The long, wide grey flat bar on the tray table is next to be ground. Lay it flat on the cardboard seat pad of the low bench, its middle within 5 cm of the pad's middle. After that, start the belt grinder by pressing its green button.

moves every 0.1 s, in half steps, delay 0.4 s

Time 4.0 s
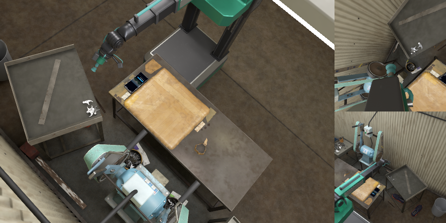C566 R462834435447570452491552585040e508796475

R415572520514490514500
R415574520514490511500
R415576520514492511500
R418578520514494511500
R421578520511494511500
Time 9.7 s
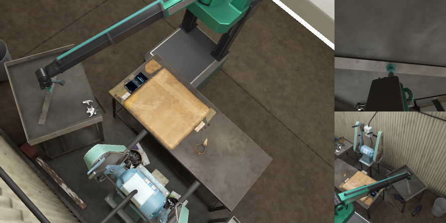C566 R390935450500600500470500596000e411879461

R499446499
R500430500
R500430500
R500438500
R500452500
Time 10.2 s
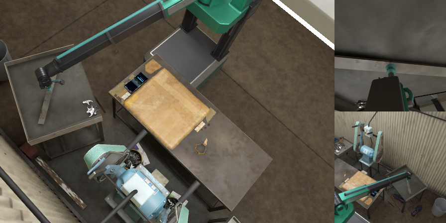C566 R390932450500600500470500596000e411877461

R500466500
R500480500
hold
hold
R508488500
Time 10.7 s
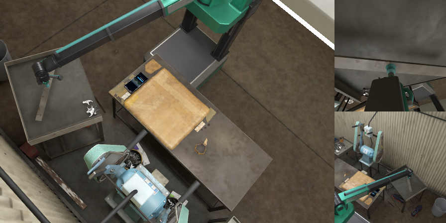C566 R390918450500600500470500596000e411863462

R521482499
R535476498
R548472497
R562470497
R578470495
R593472494500498500500
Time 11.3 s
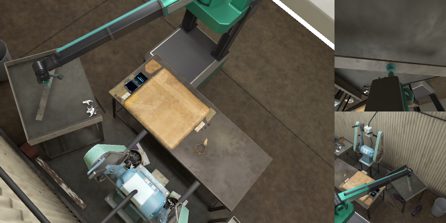C566 R392916450500600500470500596000e413861462

R603474493
R612476493500496500500
R616476494500496500500
R613478494500494500500
R615482493499494499500
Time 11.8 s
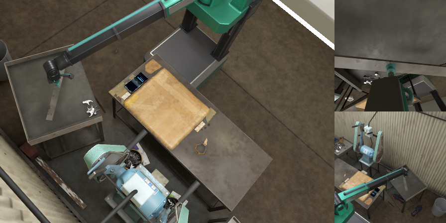C566 R409910449500600500470500595000e430855461

R612484493499494499500
R613486494500494500500
R615486493500492500500
R617488493500492500500
R613490494500492500500
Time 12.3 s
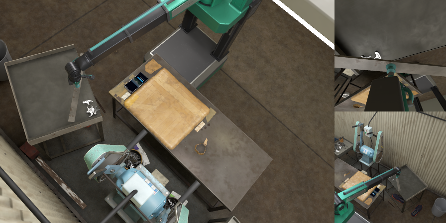C566 R438905447500600500466500594000e458850461

R615492495500492500500
R613492494500492500500
R617494493500492500500
R616494491499490499500
R617496493499490499500
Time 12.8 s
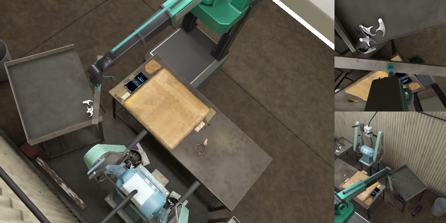C566 R467903445500600500460500592000e486848460

R617498493500492500500
R615500493501492499500
R613502494501492499500
R616504494500492500500
R616506494500494500500
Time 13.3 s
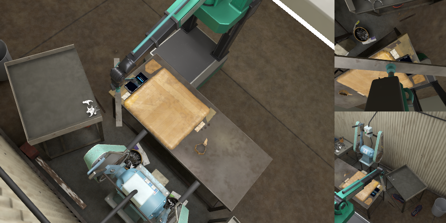C566 R497903443500600500453500588000e513847461

R615508493499494499500
R612512493499494499500
R615518493499494499500
R613524494500494500500
R609528493
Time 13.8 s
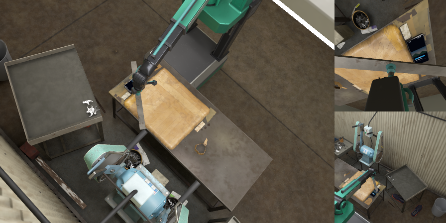C566 R526905441500600500447499585000e540848460

R605540494500496500500
R596550494
R574560497
R552566496
R531564497
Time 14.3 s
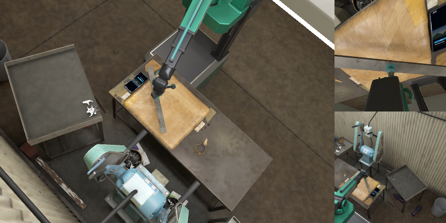C566 R555911439499600500444500583000e565853460

R516556499
R506542500
R501530501
R500520500
R499514501
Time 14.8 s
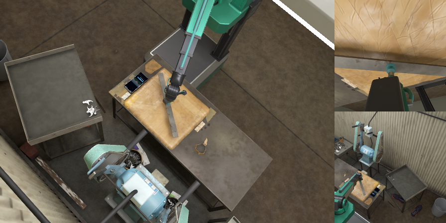C566 R573928438500600500443500582000e579867458

R499506501
hold
hold
R500510500500500500530
hold
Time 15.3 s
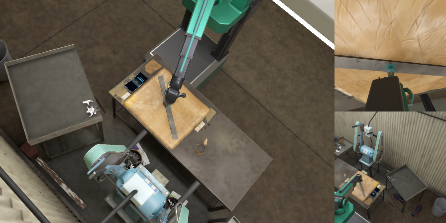C566 R573936437500600500443500582000e580874458

hold
hold
hold
hold
R500492500
R500480500
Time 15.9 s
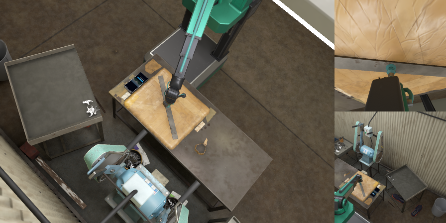C566 R573937438500600500443500582040e580875458

R499460499
R500440494497498500500
R503422489493498501500
R506408477487496504500
R507400467479494507500
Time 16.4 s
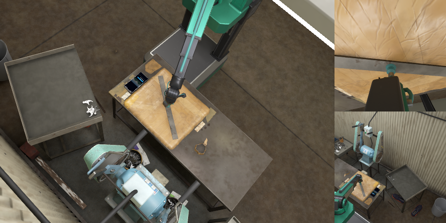C566 R573935437500600500443500582040e580873458

R508396458473494507500
R507398450469492509500
R508400443468490510500
R508402438466490511500
R507406436468490510500
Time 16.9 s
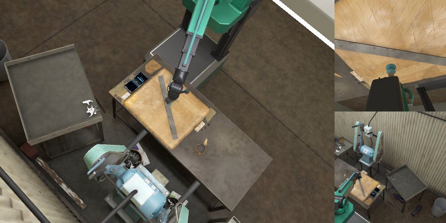C566 R574915433497600491440506580040e582856459

R505408429466490511500
R504410428465492513500
R504412425463492514500
R503416424465494513500
R501416419468496513500
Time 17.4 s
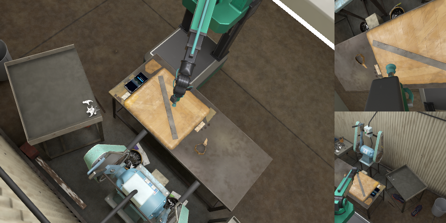C566 R576889418491593463433521571040e586836459

R500418415475500511500
R498420414483502511500
R495422414490502510500
R494424412493504510500
R491428412494504509500
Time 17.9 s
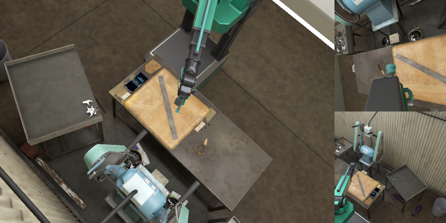C566 R577867399484576437426533559040e590825453

R488428410496506507500
R484430408497508508500
R484436408497508508500
R481436405497508508500
R478438405499508507500
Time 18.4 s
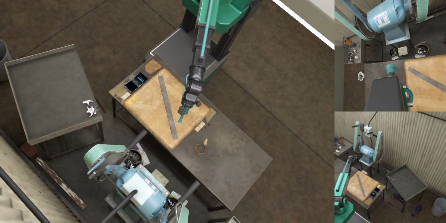C566 R576847377476568431424531558040e591811435

R474442407499508507500
R470444403499506507500
R466450404500506506500
R461452405500506503500
R457456404500506503500
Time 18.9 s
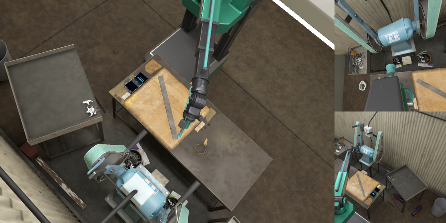C566 R571830353466565432427527562040e591798411

R452458401500504503500
R447462403500504503500
R443470407
R437476410
R436482414
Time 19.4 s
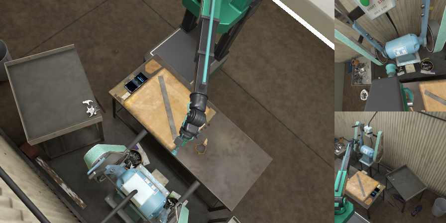C566 R562817328460564434429524566040e585788385

R442490425
R450494442
R457498455
R470498468
R479500476
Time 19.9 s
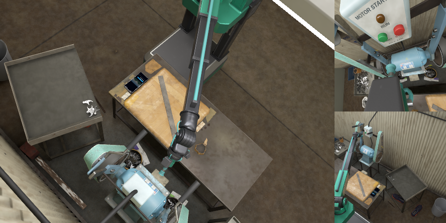C566 R547810304458563435430523568040e572781360

R483500480
R482500482
R484500484
hold
hold
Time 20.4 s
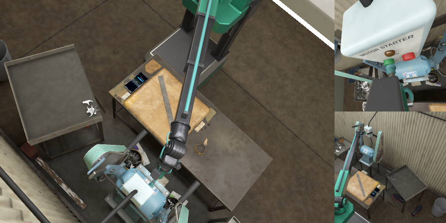C566 R537809293458563435430523568040e563780349

R490502493
R487502493
R493502501
R504502513
R521502530
R544502547
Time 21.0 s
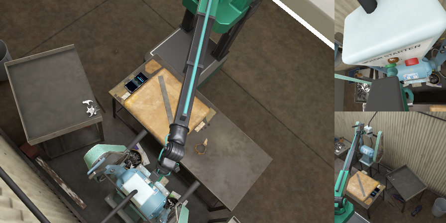C566 R536809291458563435430523567040e562780347

R558502561
R565498570
R571498576
R571500576
R564500569
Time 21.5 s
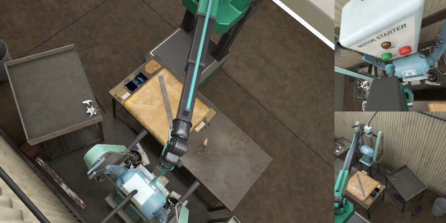C566 R541809298458563435430523568040e565780353

R553500561
R538500547
R528500534
R517500520
hold
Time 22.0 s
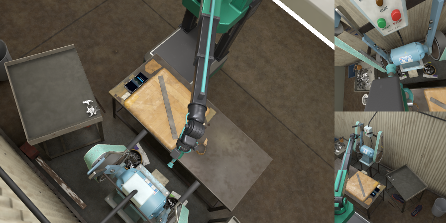C566 R559809317458563435430523567040e582781371

R501500501
hold
hold
hold
hold
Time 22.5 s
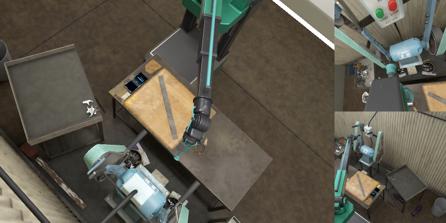C566 R564809323458563435430523567040e588781379

hold
hold
hold
hold
hold
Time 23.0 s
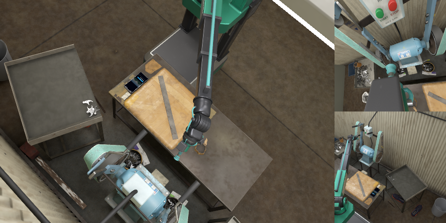C566 R564809323458563435430523567040e588781379

hold
hold
hold
hold
hold
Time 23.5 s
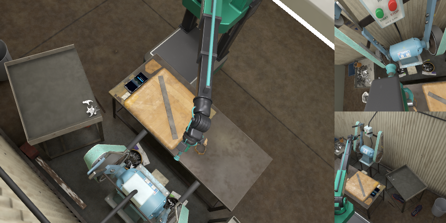C566 R564809323458563435430523567040e588781379

done
